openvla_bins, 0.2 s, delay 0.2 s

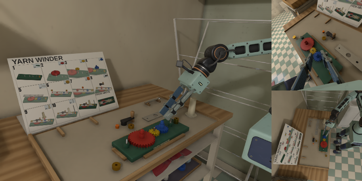R 118 80 715, -63 77 7, -24 -28 93, 34. Base. Camera 416, 4 -94 -34

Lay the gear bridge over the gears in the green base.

130 123 142 100 181 121 68 128 128 128
